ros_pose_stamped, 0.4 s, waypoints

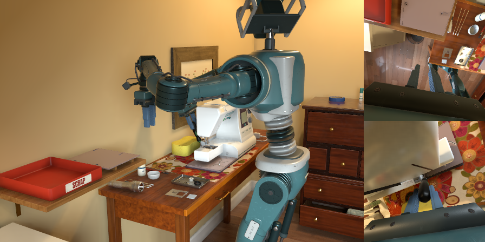R 512 -295 944, -31 -15 -94, 16 97 -21, 25. L 356 329 1098, 0 0 -100, -1 -100 0, 23. Base. Camera -393 1389 1382, 49 -85 -21, -87 -50 -2
right_pose: {position: {x: 0.5120, y: -0.2946, z: 0.9438}, orientation: {x: -0.094, y: -0.980, z: 0.091, w: 0.147}}
right_gripper: {position: 0.0253}
left_pose: {position: {x: 0.3565, y: 0.3288, z: 1.0980}, orientation: {x: -1.000, y: 0.003, z: -0.001, w: 0.000}}
left_gripper: {position: 0.0233}
base: {forward: 0.0000, left: 0.0000, turn_left: 0.000}

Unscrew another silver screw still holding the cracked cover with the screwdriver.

right_pose: {position: {x: 0.5118, y: -0.2969, z: 0.9421}, orientation: {x: 0.336, y: -0.927, z: 0.015, w: 0.164}}
right_gripper: {position: 0.0003}
left_pose: {position: {x: 0.3566, y: 0.3283, z: 1.0980}, orientation: {x: -1.000, y: 0.003, z: -0.001, w: 0.001}}
